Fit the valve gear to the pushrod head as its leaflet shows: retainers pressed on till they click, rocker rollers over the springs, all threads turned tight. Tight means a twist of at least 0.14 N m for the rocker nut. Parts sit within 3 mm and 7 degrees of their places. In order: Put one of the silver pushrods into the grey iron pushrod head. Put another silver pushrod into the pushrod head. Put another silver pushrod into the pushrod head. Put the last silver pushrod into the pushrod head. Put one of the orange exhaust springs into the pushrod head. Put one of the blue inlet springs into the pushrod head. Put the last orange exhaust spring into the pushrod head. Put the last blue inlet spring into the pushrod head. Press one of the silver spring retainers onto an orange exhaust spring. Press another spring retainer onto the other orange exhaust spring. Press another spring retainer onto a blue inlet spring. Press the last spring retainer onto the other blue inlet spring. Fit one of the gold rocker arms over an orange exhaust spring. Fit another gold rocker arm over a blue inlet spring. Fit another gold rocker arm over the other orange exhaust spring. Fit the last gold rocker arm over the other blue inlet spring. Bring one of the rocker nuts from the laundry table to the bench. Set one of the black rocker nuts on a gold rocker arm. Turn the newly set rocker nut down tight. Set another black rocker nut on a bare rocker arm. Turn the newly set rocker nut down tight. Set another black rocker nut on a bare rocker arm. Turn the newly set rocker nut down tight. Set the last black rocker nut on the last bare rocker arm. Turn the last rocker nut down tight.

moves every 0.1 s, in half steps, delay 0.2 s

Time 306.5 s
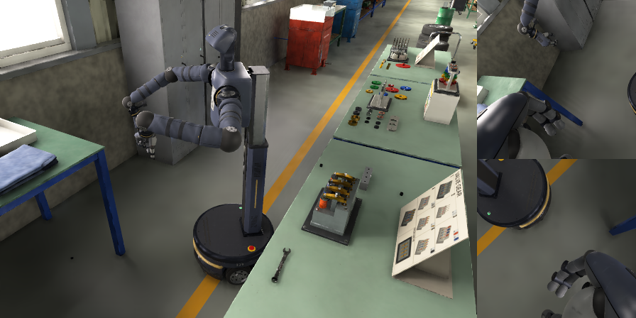C532 R359746743544560567504573431023t515527624i523566626m507566626r490540566l479539559e400662756 L408682557500600500537500407032t515477624i524429626m506429625r490460566l478461559e493647525

B515500500
hold
hold
hold
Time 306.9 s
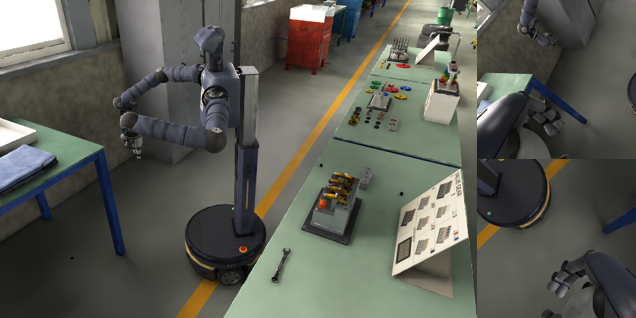C532 R349746741544560567504573432023t515527624i523566626m507566626r490540566l479539559e387662754 L397682555500600500537500407032t515477624i524429626m506429625r490460566l478461559e480647523

hold
hold
R498500500
hold
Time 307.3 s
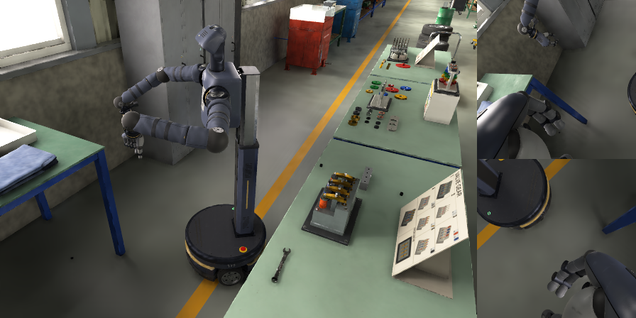C532 R349745741544560567504573431023t515527624i523566626m507566626r490540566l479539559e387662754 L398682555500600500537500407032t515477624i524429626m506429625r490460566l478461559e481647523

hold
hold
hold
Li500499500m500501500
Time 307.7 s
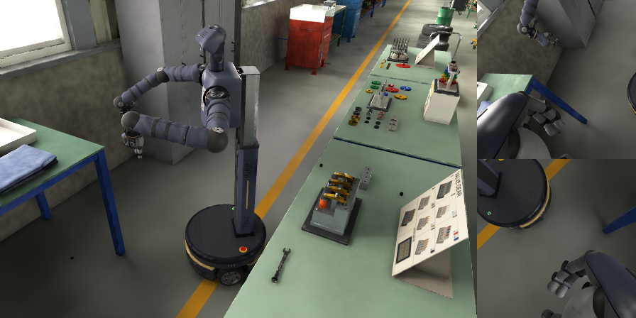C532 R349745741544560567504573431023t515527624i523566626m507566626r490540566l479539559e387662754 L398682555500600500537500407032t515477624i524429626m506429625r490460566l478461559e481647523

Lt500507501i499491501m500507496
Lt500519502i496478502m499522480
Lt500530500i496470499m499524463
Lt501528497i495475496m500517460
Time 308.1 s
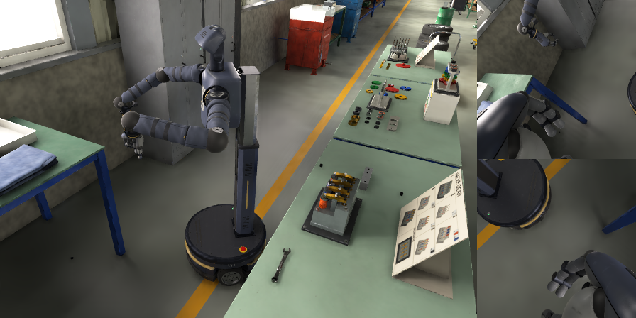C532 R349745741544560567504573431023t515527624i523566626m507566626r490540566l479539559e387662754 L398682555500600500537500407036t515480625i523424627m506434623r490460566l478461559e481647523

Li494486496m501506470
Lt500509498
Lm501501494
Lm500501497
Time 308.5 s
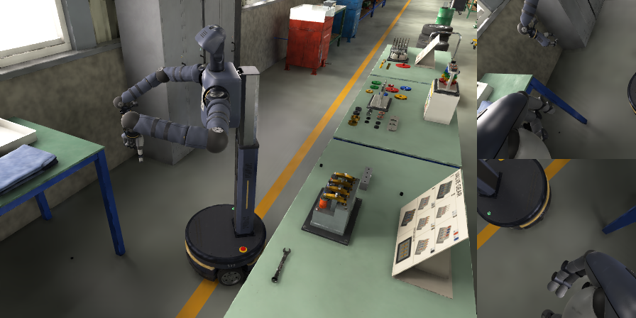C532 R349745741544560567504573431023t515527624i523566626m507566626r490540566l479539559e387662754 L398682555500600500537500407070t515510623i516395624m506456579r490460566l478461559e481647523

Lt500494502i500502501
L486508500500498502500t500484502i500510502m500500499
L469520502498496504500t500484501i500511502
L451534502497496506500t500489499i500513500
L437542503497494510500t500494494i500511493
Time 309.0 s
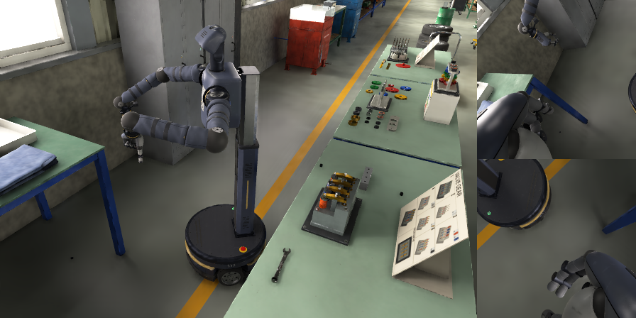C532 R349745741544560567504573431023t515527624i523566626m507566626r490540566l479539559e387662754 L397682555499600500537500407064t515507625i515398625m506457574r490460566l478461559e480647523

L431546502495494511500t500491488i500511489
L431548502495492511500t501490483i501511483
L433552504495492511500t501491487i501510488
L435556504494492513500t501488492i501510493
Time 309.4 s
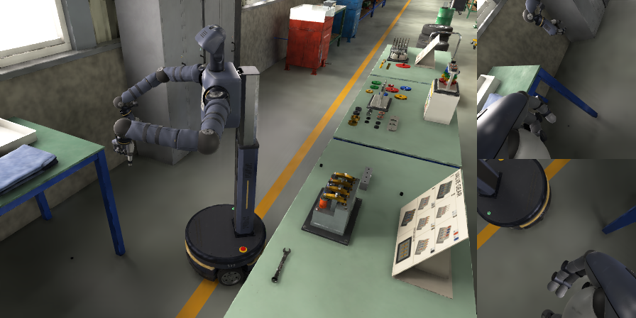C532 R349745741544560567504573431023t515527624i523566626m507566626r490540566l479539559e387662754 L384691556494600497541500409041t515492620i515415620m506457574r490460566l478461559e471649524

L439558505492492515500t501490498i501510499
L441562503492492515500t501495499i501505500
L445566503492490517500t500499500i501505500e469518508
L449568504490490517500e473518509
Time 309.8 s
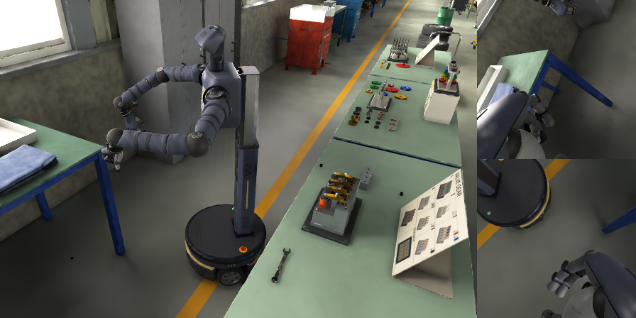C532 R349745741544560567504573431023t515527624i523566626m507566626r490540566l479539559e387662754 L369704556485599492547500412021t517478607i517428608m506457574r490460566l478461559e462654525

L453570502490490519500e475520509
L457576503488490519500t501497500
L463578504488490519500t500500499i500501500
L467580504487490521500t500496498i500505498m500500499r500500499l501500499
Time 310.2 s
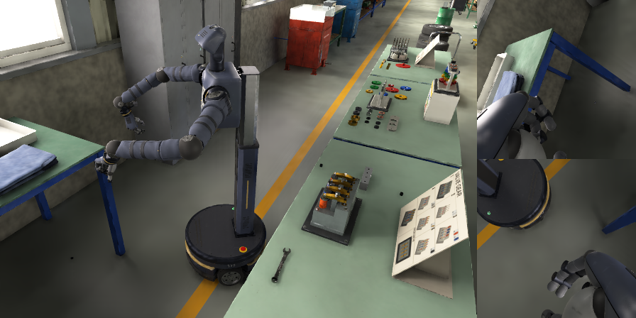C532 R349745741544560567504573431023t515527624i523566626m507566626r490540566l479539559e387662754 L357719557474595484553500415017t517477607i518433608m506457574r490460566l478461559e456658527

L469582502485490520500t500499500i499500500m499500500r500500501l501500500
L471584503485490520500t500496500i500503499m500500499r500500499
L473582503485490520500t500499501i499497501m500500501r500500501
L475578503486490518500
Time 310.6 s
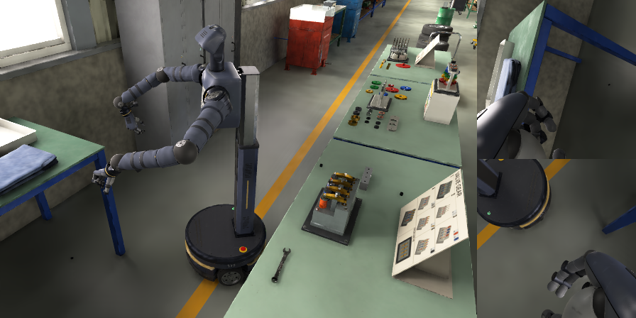C532 R349745741544560567504573431023t515527624i523566626m507566626r490540566l479539559e387662754 L349736557463589472559500419012t517474605i518436607m506457574r490460565l479461559e451665530

L479564504488492515500
L486548502490494513500i500499500
L492528499
hold
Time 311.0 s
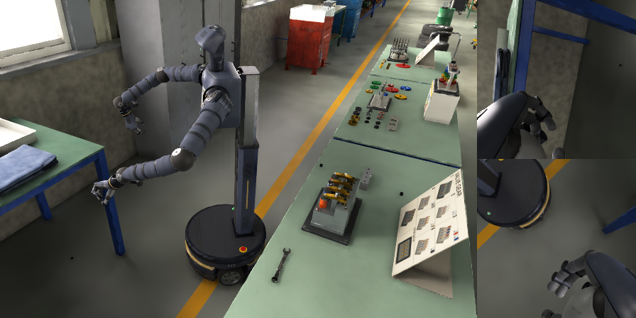C532 R349745741544560567504573431023t515527624i523566626m507566626r490540566l479539559e387662754 L343753557455580461565500424013t517473606i517433608m506457574r490460566l479461559e447677536

hold
hold
L500502500
R500504500 L500504500
R500512500e500512500 L500510500e500514500
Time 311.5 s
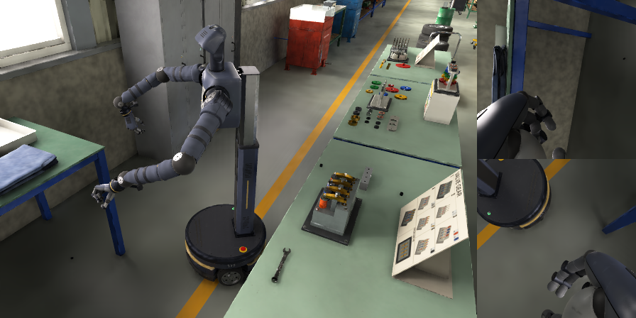C532 R349745741544560567504573431023t515527624i523566626m507566626r490540566l479539559e387662754 L342756557453578459566500425013t517473606i517433608m506457574r490460566l479461559e447682538

R500518500e500520502 L500518500e502522498
R500524500e500524502 L500524500e500526498
R500528500e500530500 L500528500e500528500
R500534500e500536500 L500536500e500534500
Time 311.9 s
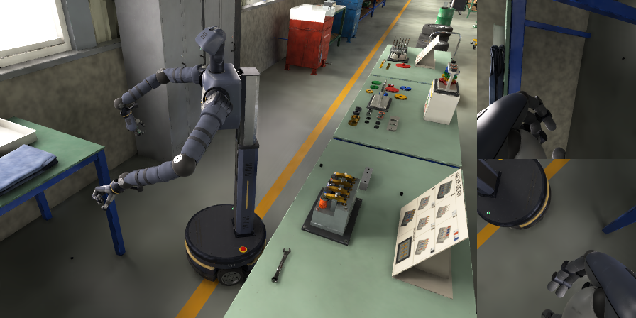C532 R349748741544560567504573431023t515527624i523566626m507566626r490540566l479539559e387665754 L342759557453578459566500425013t517473606i517433608m506457574r490460566l479461559e448685538

R500540500e500540500 L500540500e500542500
R500546500e500546498 L500546500e500546502
R500552500e500548496 L500552500e500546504
R500550500e500546496 L500548500e498544504
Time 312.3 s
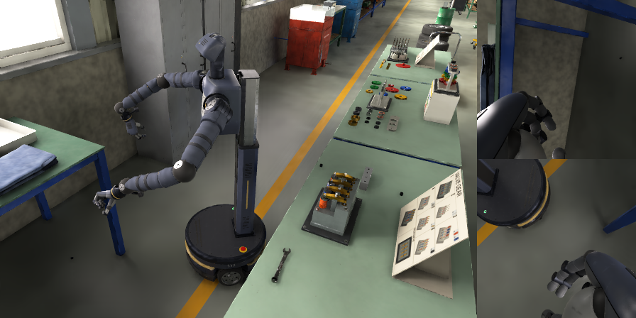C532 R349756741544560567504573431023t515527624i523566626m507566626r490540566l479539559e387673754 L342767557453578459566500425013t517473606i517433608m506457575r490460566l479461559e447693538

R500540500e500540500 L500540500e500540500
R500538500e500538502 L500538500e500540500
R502540500e500540500 L500540500e500542500
R502542500e500540500 L500540500e500540500
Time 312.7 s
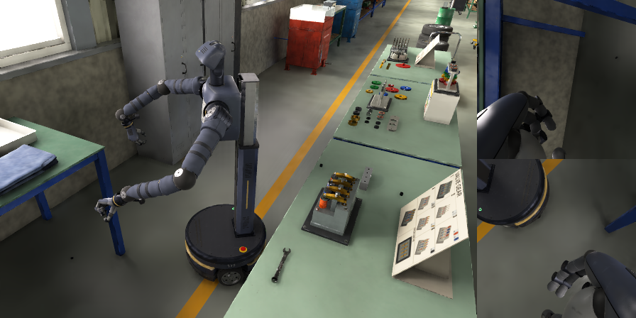C532 R349766741544560567504573431023t515527624i523566626m507566626r490540566l479539559e387683753 L342777557453578459566500425013t517473606i517433608m506457574r490460566l479461559e447703539

R500538500e500538502 L500538500e500538500
R500538500e500540500 L500538500e500540500
R500538500e500540500 L500538500e500540500
R500540500e500540500 L502540500e500540500
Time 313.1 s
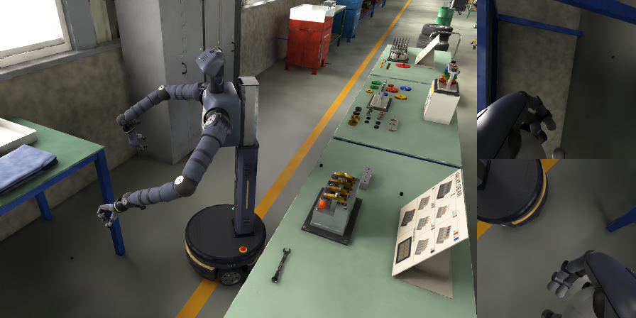C532 R349775741544560567504573431023t515527624i523566626m507566626r490540566l479539559e387692753 L342786557453578459566500425013t517473606i517433608m506457575r490460566l479461559e447712539

R500540500e500540500 L500540500e500540500
R500538500e500540502 L500538500e500540500
R500536500e500538502 L500536500e500540498
R500540500e500540500 L500540500e500542500
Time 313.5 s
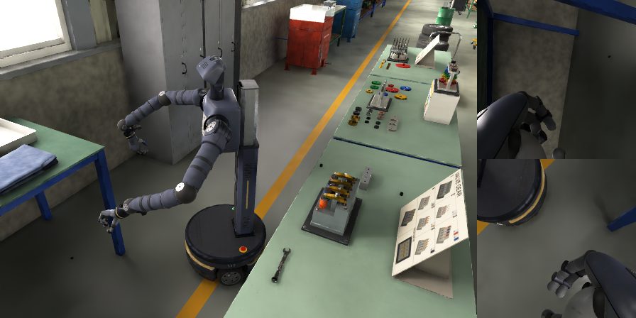C532 R349784741544560567504573431023t515527624i523566626m507566626r490540566l479539559e387701753 L342795557453578459566500425013t517473606i517433608m506457575r490460566l479461559e447721539

R500542500e500542500 L500542500e500540500
R500544500e500544500 L500544500e500542500
R500544500e500544500 L500544500e500544500
R502542500e500542500 L502542500e500544500
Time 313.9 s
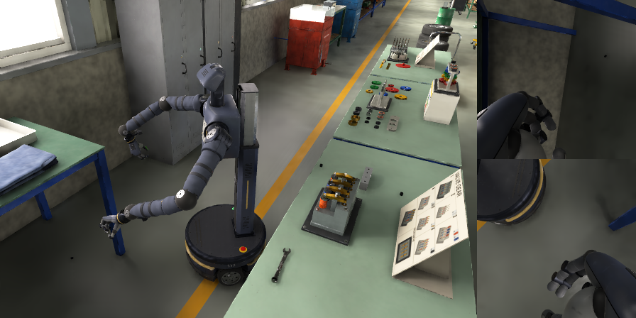C532 R349793741544560567504573431023t515527624i523566626m507566626r490540566l479539559e387710753 L342804557453578459566500425013t517473606i517433608m506457574r490460566l479461559e447730538

R500538500e500540500 L500538500e500540500
R500538500e500538500 L500538500e500538500
R500542500e500540500 L500540500e500540500
R500540500e500540500 L500540500e500542500
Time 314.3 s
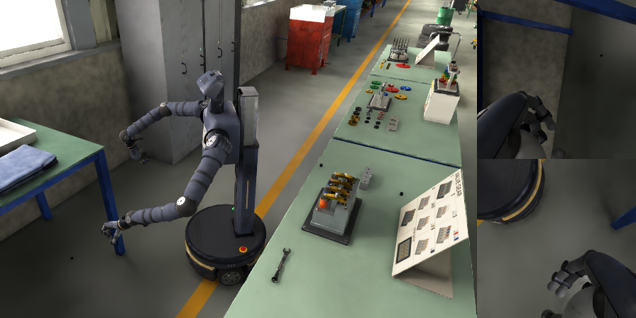C532 R349804741544560567504573431023t515527624i523566626m507566626r490540566l479539559e387721753 L342815557453578459566500425013t517473606i517433608m506457575r490460566l479461559e447741538

R500540500e500542500 L500542500e500542500
R500542500e500542500 L500542500e500542500
R502544500e500544500 L500542500e500542500
R500542500e500542500 L500540500e500540500
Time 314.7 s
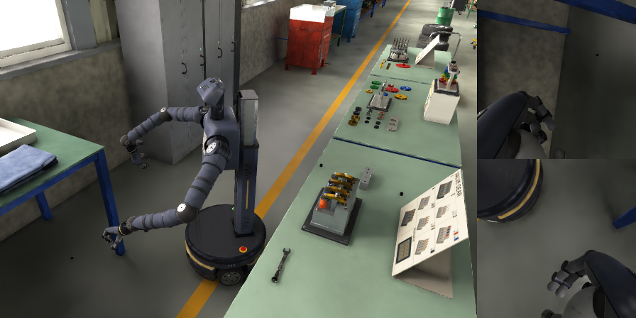C532 R349812741544560567504573431023t515527624i523566626m507566626r490540566l479539559e387728753 L342823557453578459566500425013t517473606i517433608m506457575r490460566l479461559e447748538

R500540500e500540500 L500540500e500540500
R500538500e500540500 L500540500e500540500
R500536500e500538502 L500538500e500540500
R500540500e500540502 L502538500e500540500
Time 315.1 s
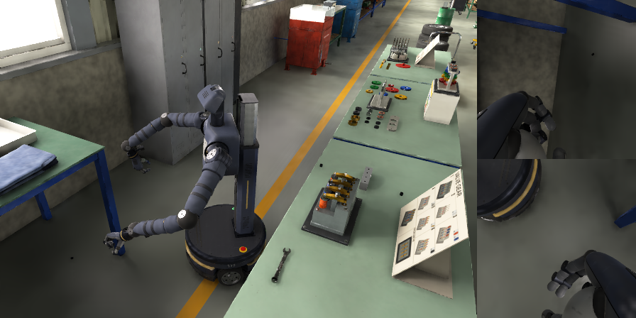C532 R349821741544560567504573431023t515527624i523566626m507566626r490540566l479539559e387738753 L342832557453578459566500425013t517473606i517433608m506457574r490460566l479461559e447758538

R500540500e500540500 L502540500e500540500
R500538500e500538500 L500538500e500540500
R500540500e500540500 L500540500e500540500
R500542500e500542500 L500542500e500540500
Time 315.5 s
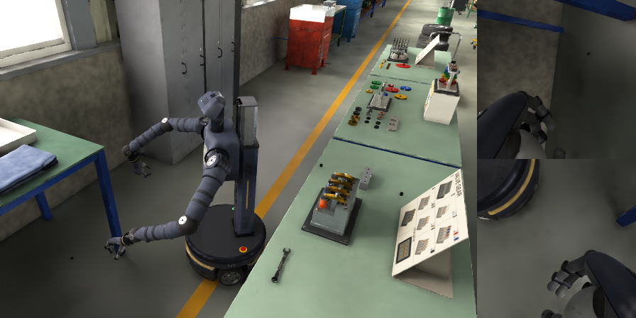C532 R349830741544560567504573431023t515527624i523566626m507566626r490540566l479539559e387747753 L342841557453578459566500425013t517473606i517433608m506457575r490460566l479461559e447766538

R500540500e500540500 L500540500e500540500
R500536500e500536502 L500536500e500538498
R502530500e501534506 L500530500e502536496
R502524500e502528504 L500524500e502530496
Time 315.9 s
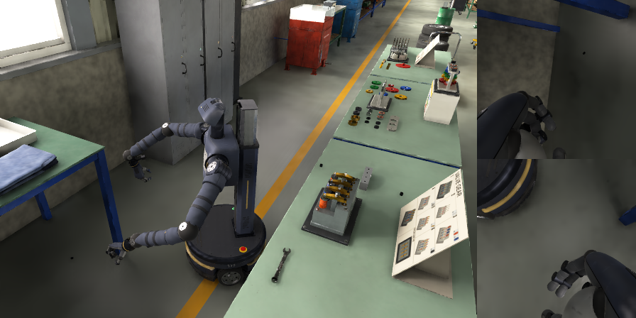C532 R349839741544560567504573431023t515527624i523566626m507566626r490540566l479539559e387756753 L342850557453578459566500425013t517473606i517433608m506457574r490460566l479461559e447775538

R500518500e500520502 L500516500e500520500
R500510500e500512500 L500510500e500510500
R500506500 Le500506500
hold
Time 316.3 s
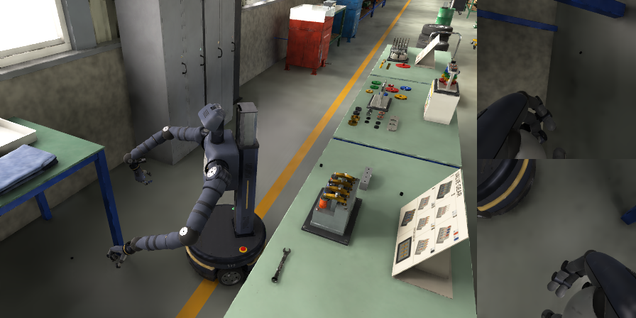C532 R349845741544560567504573431023t515527624i523566626m507566626r490540566l479539559e387762754 L342856557453578459566500425013t517473606i517433608m506457575r490460566l479461559e448782538

hold
R500500500
hold
L500502500
R500504500 L500504500
R500512500e500510500 L500512500e500510500
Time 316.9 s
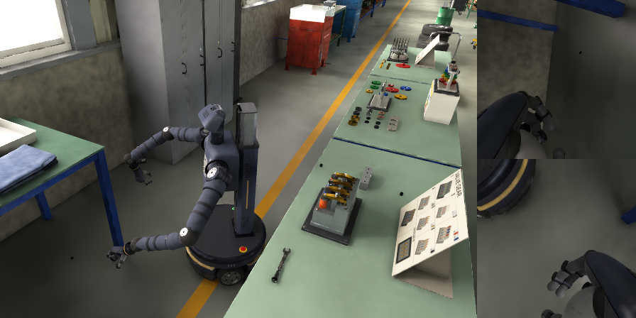C532 R349845741544560567504573431023t515527624i523566626m507566626r490540566l479539559e387762754 L342856557453578459566500425013t517473606i517433608m506457575r490460566l479461559e448782538

R500520500e500520500 L500520500e500520500
R500528500e500528500 L500528500e500528500
R500534500e500534500 L500534500e500534500
R500542500e500542500 L500542500e500542500
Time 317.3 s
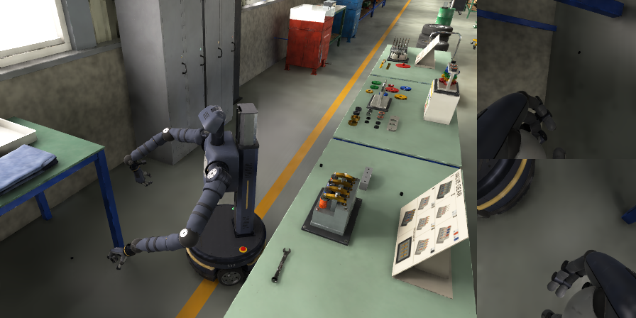C532 R349848741544560567504573431023t515527624i523566626m507566626r490540566l479539559e387765754 L342859557453578459566500425013t517473606i517433608m506457575r490460566l479461559e447785538

R500548500e500546498 L500548500e500546502
R500550500e500548496 L500550500e500546504
R500544500e500542498 L500544500e500542502
R500540500e500538500 L500538500e500540500
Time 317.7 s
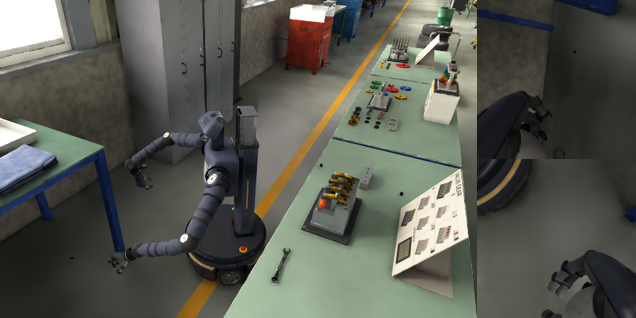C532 R349857741544560567504573431023t515527624i523566626m507566626r490540566l479539559e387774754 L342868557453578459566500425013t517473606i517433608m506457575r490460566l479461559e447794538

R500538500e500538500 L500538500e500540500
R500540500e500540500 L500540500e500540500
R500542500e500542500 L500542500e500542500
R500542500e500542500 L500542500e500542500
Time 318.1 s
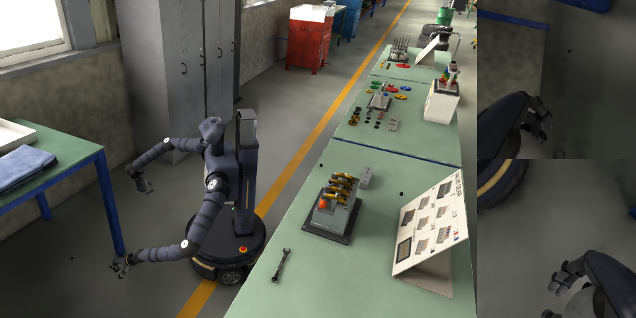C532 R349867741544560567504573431023t515527624i523566626m507566626r490540566l479539559e387783753 L342878557453578459566500425013t517473606i517433608m506457575r490460566l479461559e447803538

R502540500e500540502 L500540500e500540500
R502540500e500542500 L500540500e500540500
R500540500e500540500 L500540500e500540500
R500538500e500540500 L500538500e500540500
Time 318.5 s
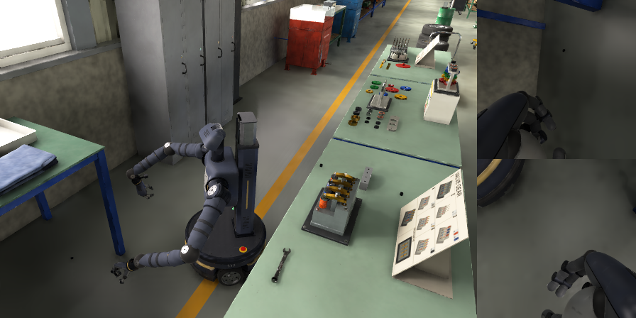C532 R349876741544560567504573431023t515527624i523566626m507566626r490540566l479539559e387792753 L342887557453578459566500425013t517473606i517433608m506457575r490460566l479461559e447812539

R500536500e500538500 L500536500e500538500
R500538500e500536500 L500536500e500536500
R500538500e500538500 L500538500e500538500
R500538500e500540500 L500540500e500540500
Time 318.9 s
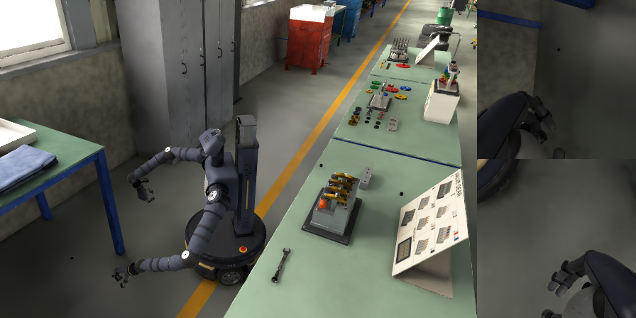C532 R349885741544560567504573431023t515527624i523566626m507566626r490540566l479539559e387801754 L342896557453578459566500425013t517473606i517433608m506457574r490460566l479461559e447821539

R500538500e500540500 L500538500e500540500
R500540500e500540500 L500540500e500540500
R500540500e500540500 L500540500e500540500
R500540500e500540500 L500540500e500540500
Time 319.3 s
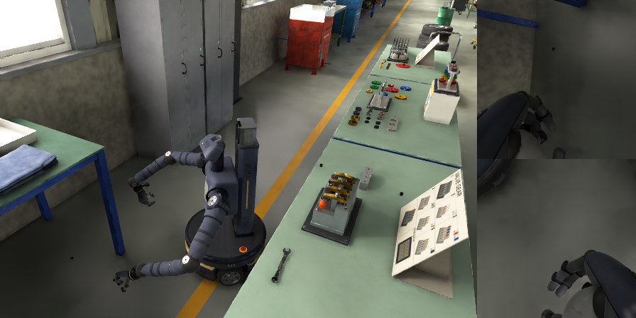C532 R349893741544560567504573431023t515527624i523566626m507566626r490540566l479539559e387810754 L342904557453578459566500425013t517473606i517433608m506457575r490460566l479461559e447830539

R500538500e500538500 L500538500e500540500
R500538500e500538500 L500538500e500538498
R500540500e500542500 L500540500e500540500
R500540500e500540500 L500540500e500540500
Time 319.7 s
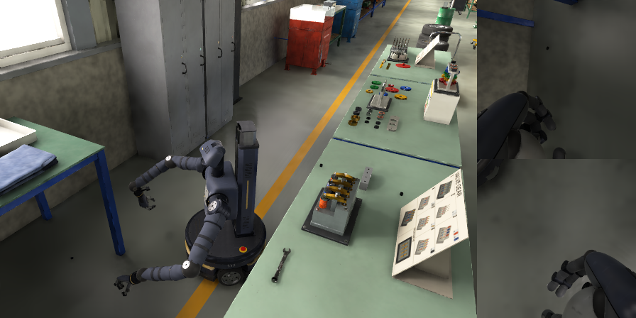C532 R349902741544560567504573431023t515527624i523566626m507566626r490540566l479539559e387819753 L342913557453578459566500425013t517473606i517433608m506457575r490460566l479461559e447839539

R500538500e500538500 L502538500e500540500
R500538500e500538500 L500538500e500538500
R500538500e500538500 L500536500e500538500
R500532500e500534502 L500532500e500536498
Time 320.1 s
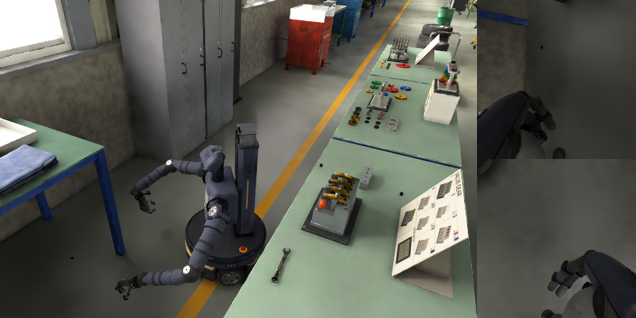C532 R349911741544560567504573431023t515527624i523566626m507566626r490540566l479539559e387828753 L342922557453578459566500425013t517473606i517433608m506457575r490460566l479461559e447848538

R500524500e502528504 L500524500e503530494
R500516500e502520504 L500514500e500520496
R500508500 L500506500e500508500
Le500502502
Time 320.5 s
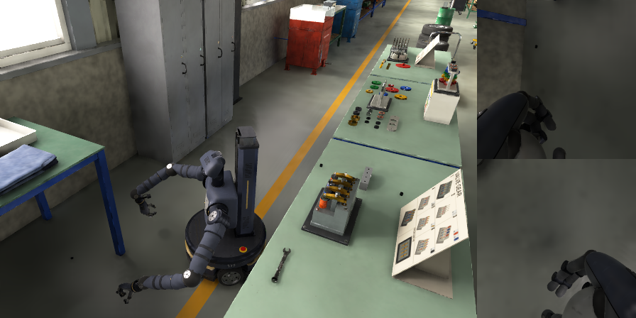C532 R349918741544560567504573431023t515527624i523566626m507566626r490540566l479539559e387835754 L342929557453578459566500425013t517473606i517433608m506457575r490460566l479461559e447855538

hold
hold
hold
B501500499
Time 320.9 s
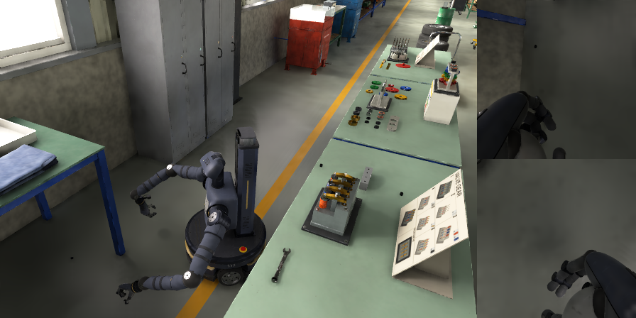C532 R349919741544560567504573431023t515527624i523566626m507566626r490540566l479539559e387836754 L342930557453578459566500425013t517473606i517433608m506457575r490460566l479461559e448856538

B507500494
L500502500 B517500485
B528499476
R502500502 L500502502 B538499467
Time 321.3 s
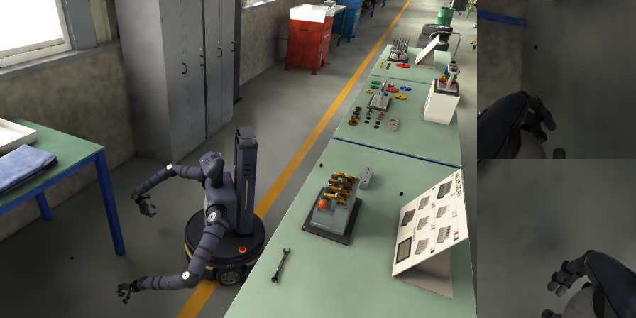C532 R348919742544560566503573431023t515527624i523566626m507566626r490540566l479539559e387836754 L338930559452578460565500424013t517473606i517433608m506457574r490460566l479461559e446856538

B546498461
B553498455
R500502502 L498500502 B559497450
B563497447
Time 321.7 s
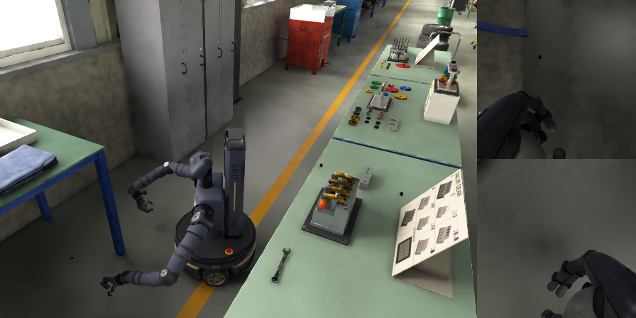C532 R340919755551560561496573432023t515527624i523566626m507566626r490540566l479539559e380836762 L310930574448578465556500417013t517473606i517433608m506457575r490460566l479461559e418857541

B565497445
B565497445
B564497445
B560497448
